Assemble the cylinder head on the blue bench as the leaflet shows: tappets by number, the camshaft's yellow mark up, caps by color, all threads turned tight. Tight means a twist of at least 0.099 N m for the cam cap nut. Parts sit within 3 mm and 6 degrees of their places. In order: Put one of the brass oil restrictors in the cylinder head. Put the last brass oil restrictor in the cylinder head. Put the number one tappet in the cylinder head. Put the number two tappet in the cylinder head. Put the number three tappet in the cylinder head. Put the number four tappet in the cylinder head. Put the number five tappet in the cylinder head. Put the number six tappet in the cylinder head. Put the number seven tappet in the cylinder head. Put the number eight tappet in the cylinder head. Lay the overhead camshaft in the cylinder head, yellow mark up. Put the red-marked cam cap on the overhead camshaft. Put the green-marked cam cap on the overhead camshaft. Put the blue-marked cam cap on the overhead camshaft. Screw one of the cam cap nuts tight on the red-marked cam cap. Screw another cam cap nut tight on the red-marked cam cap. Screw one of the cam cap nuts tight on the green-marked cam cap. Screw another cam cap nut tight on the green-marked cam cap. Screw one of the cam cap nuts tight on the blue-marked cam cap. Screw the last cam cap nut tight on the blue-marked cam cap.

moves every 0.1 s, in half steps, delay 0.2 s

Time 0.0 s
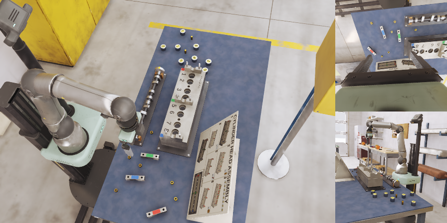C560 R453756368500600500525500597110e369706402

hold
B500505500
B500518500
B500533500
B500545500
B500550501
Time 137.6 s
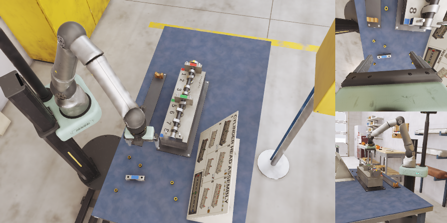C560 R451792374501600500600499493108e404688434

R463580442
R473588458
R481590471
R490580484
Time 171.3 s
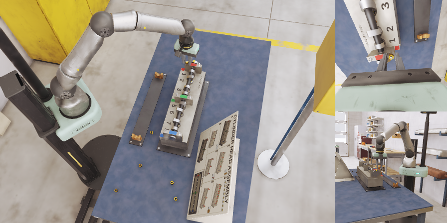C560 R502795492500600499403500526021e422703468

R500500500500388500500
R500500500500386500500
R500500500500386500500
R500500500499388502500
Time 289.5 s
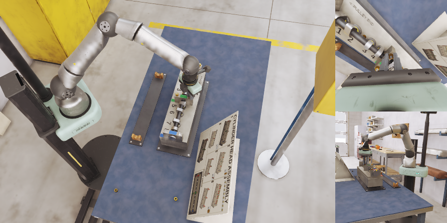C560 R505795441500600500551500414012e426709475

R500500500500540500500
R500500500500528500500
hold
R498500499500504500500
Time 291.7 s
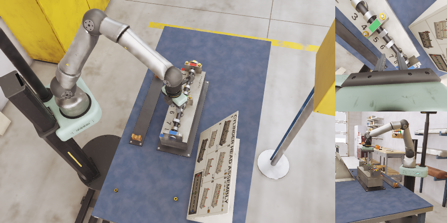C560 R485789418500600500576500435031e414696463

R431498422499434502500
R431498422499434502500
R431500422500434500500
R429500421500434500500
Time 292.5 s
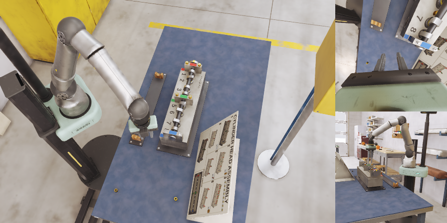C560 R454788383500600500595500531031e400686441

R433508423499428502500
R433514423499422502500
R434524424500416500500
R435534427500414500500
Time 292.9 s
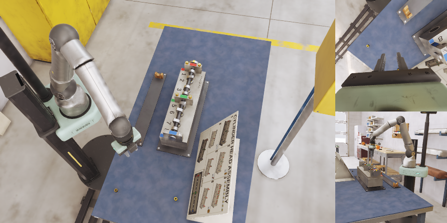C560 R439790366500600500564500577031e396685431

R440546431498422499500
R445558438498438499500
R453572446499464502500
R463582458
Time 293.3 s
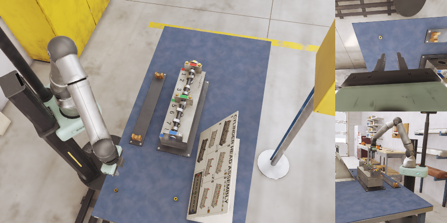C560 R425800350501600500512500599031e397689418

R474588470
R481586480
R490574489
R496558494
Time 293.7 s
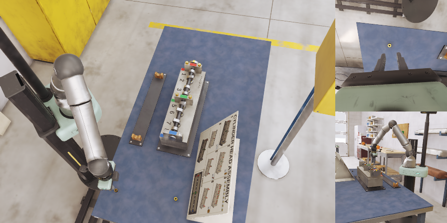C560 R419820343499600500507500600031e403697405

R498540499
R500524500
R500510500
hold
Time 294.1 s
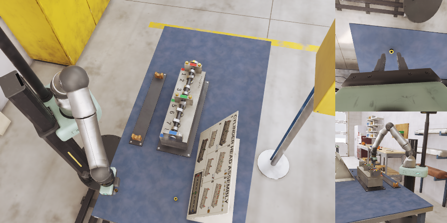C560 R418829342500600500507500600031e406702400

R500500500
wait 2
R500522500500498500500
R500542500500494500500
R500540500
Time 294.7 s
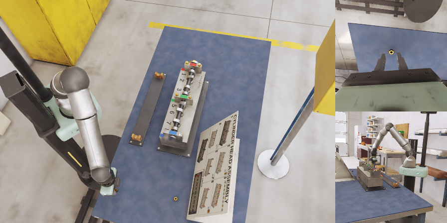C560 R418830342500600500507500600031e406703399

R500526500
R500512500
R500504500
hold
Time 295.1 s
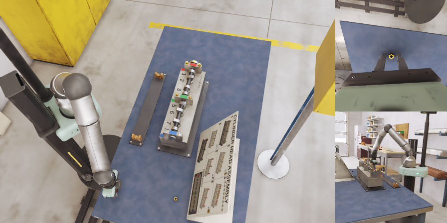C560 R418838342500600500504500600031e408706395

R500500500500500500469
R500500500
hold
hold
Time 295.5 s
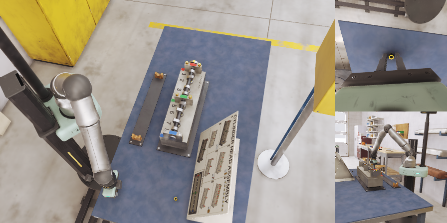C560 R418838342500600500504500600012e408706395

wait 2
R503480504500494500500
R509458509500486500500
R525446526500460500500
R546444542500436500500e488462548
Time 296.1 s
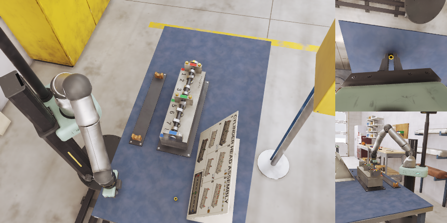C560 R418836343500600500502500600012e407705396

R557444552500426500500e488462552
R561444558500424500500
R564444560500424500500
R564444560500424500500
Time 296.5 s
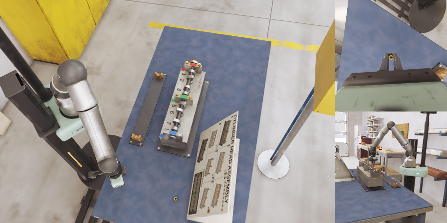C560 R429822352500600499454501589012e403695409

R564444560500424500500
R564444560502424501500
R564444560502426501500
R564446560500426500500
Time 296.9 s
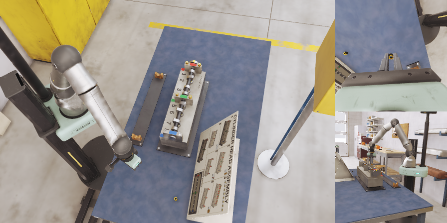C560 R442811364501600499416501554012e399690416

R564444560500424500500
R564444560500424500500
R565444558500426500500
R563446559500426500500
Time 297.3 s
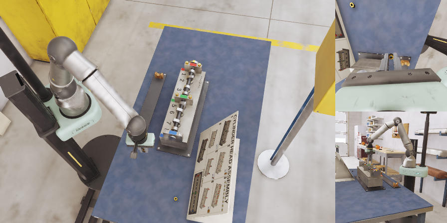C560 R458797379500600499400500491012e396687423

R560452555500422500500
R555458551500424500500
R544478541500446500500
R532500531500470500500
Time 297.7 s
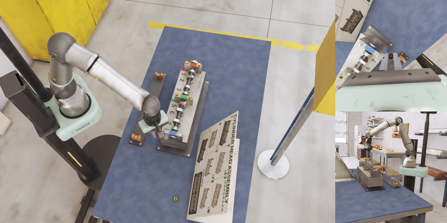C560 R471785392500600499422500437012e397686425

R517514515502488501500
R506516505
R500510500501500498500
hold
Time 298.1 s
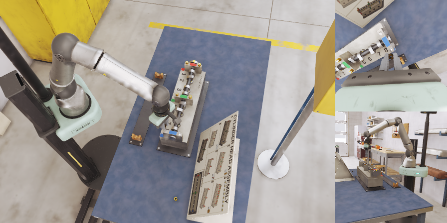C560 R477786397500600500437499422012e400688425

hold
hold
R500502500
hold
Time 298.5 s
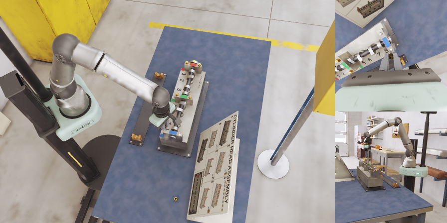C560 R477786397501600500437500422012e400688425

R500500500
hold
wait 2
R501514498498500499500
R501526498
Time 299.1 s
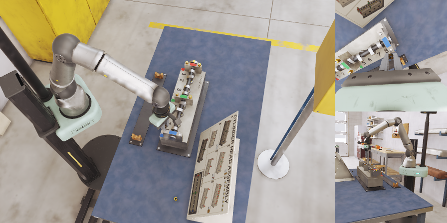C560 R477786397501600500437500422012e400688425

R503526499498500499500
R500516500
R500512500
R500512500
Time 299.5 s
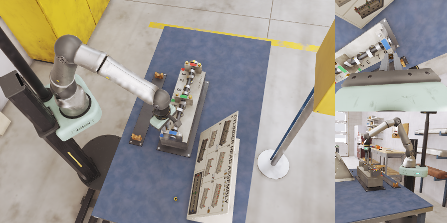C560 R477791397501600498437500422012e402689424

R500516500
R500516500
R500510500
R500504500
